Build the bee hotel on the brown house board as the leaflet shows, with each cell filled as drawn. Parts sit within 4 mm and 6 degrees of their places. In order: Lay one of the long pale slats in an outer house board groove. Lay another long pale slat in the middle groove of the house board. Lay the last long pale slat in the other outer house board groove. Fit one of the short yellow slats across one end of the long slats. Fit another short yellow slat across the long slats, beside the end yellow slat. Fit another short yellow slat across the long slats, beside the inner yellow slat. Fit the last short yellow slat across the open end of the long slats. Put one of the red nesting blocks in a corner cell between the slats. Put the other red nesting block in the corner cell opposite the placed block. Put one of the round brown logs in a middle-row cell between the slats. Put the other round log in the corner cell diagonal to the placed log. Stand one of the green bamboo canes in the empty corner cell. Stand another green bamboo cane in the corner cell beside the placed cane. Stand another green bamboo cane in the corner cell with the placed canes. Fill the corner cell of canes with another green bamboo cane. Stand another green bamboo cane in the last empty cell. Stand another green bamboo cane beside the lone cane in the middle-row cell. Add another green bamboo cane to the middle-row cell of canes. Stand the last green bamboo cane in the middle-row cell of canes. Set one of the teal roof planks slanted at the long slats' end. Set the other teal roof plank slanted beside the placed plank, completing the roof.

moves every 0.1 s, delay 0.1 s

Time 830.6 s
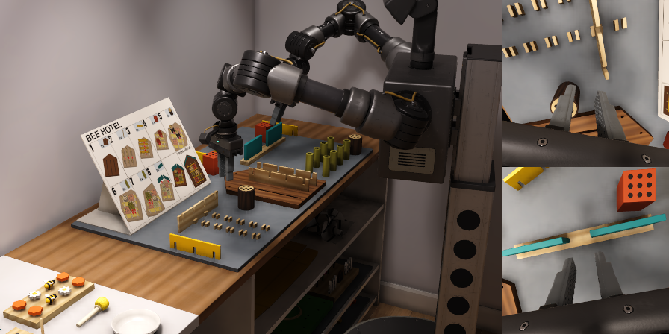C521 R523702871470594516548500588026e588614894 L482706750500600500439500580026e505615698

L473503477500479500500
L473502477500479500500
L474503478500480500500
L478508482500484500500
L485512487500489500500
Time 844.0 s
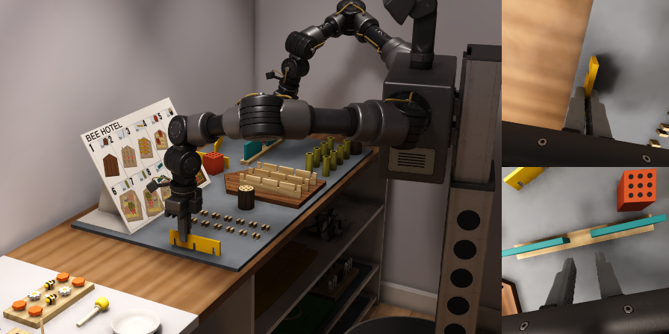C521 R523702870470594516548500588026e588614894 L459720686500600500545500589005e508628656

L533483535500482500500
L535490538500481499500e500493503
L536495539500480499500e499488509
L537495540500479499500e497488515
L538495540500479499500e496493516
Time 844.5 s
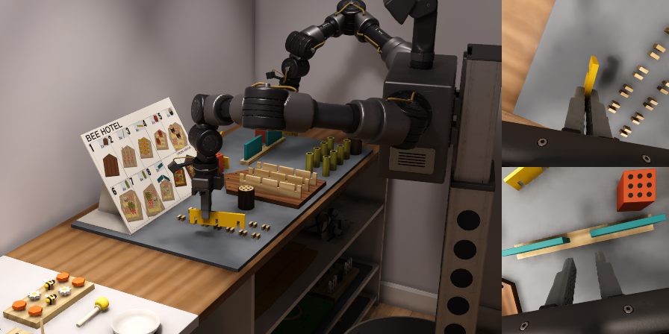C521 R523702870470594516548500588026e588614894 L476712704500600500515500599005e509622658

L537494540501480500500e496491520
L536496539501480500500e496487524
L537495539500479499500e495488528
L537495540500479499500e494494530
L537495540500479499500e494497532
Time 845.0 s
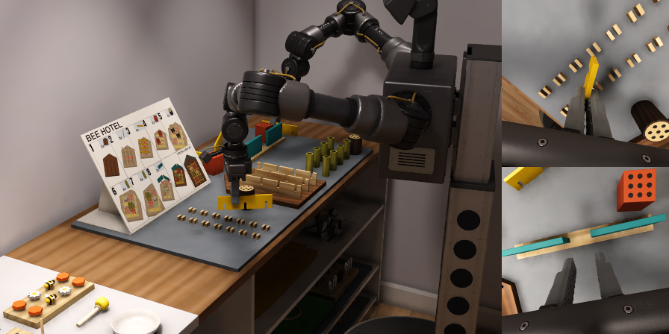C521 R523702870470594516548500588026e588614894 L492710721500600500483500599005e507618667

L536495539500479500500e495496535
L537495539500479500500e496495538
L537495540501479500500
L537495540501479499500
L536495539500480499500
